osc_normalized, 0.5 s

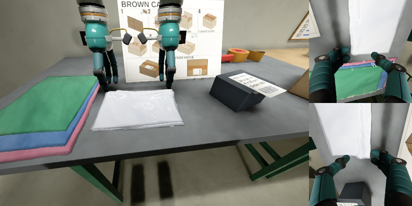R 501 -89 64, -18 1 -98, 98 -4 -18, 51, tips 0 -35 145, 12 33 147, -12 33 147. L 507 93 64, -19 2 -98, -98 3 19, 51, tips 0 35 145, 12 -33 147, -12 -33 147. Base. Head -7 40. Camera 192 -10 234, 76 -9 -65, -12 -99 0

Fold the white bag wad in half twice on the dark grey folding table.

[-0.154, 0.004, 0.114, 0.036, -0.034, 0.412, 0.11, 0.000, 0.000, 0.000, 0.000, 0.000, 0.000, 0.000, 0.000, 0.000, 0.025, -0.003, 0.091, 0.032, -0.045, 0.394, 0.12, 0.000, 0.000, 0.000, 0.000, 0.000, 0.000, 0.000, 0.000, 0.000, 0.000, 0.000, 0.000, 0.000, 0.000]
